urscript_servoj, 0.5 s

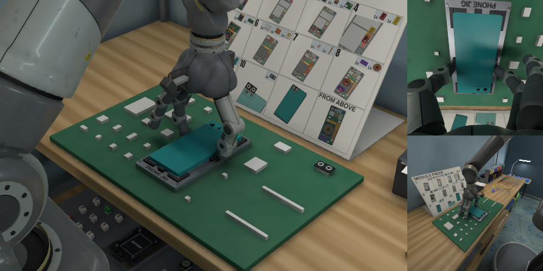R joints -1 39 29 105 -36 52 -67, 531 225 46, -6 2 -100, -9 100 2, 81, tips 0 -55 176, 30 100 174, 0 49 178, -30 100 174. Torso joints 775. Base. Camera -72 -533 692, 52 65 -55, 77 -63 -2
servoj([-0.0242, 0.6850, 0.5079, 1.8373, -0.6320, 0.9057, -1.1648])
rq_move(119)
set_thumb([0.000, -0.055, 0.176])
set_index([0.030, 0.100, 0.174])
set_middle([0.000, 0.049, 0.178])
set_ring([-0.030, 0.100, 0.174])
set_torso([0.775])
set_base([0.000, 0.000, 0.0000])

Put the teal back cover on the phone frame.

servoj([-0.0192, 0.6699, 0.5151, 1.8352, -0.6271, 0.9246, -1.1770])
rq_move(109)
set_index([0.030, 0.103, 0.172])
set_middle([0.000, 0.055, 0.179])
set_ring([-0.030, 0.103, 0.172])
set_base([0.000, 0.000, -0.0001])
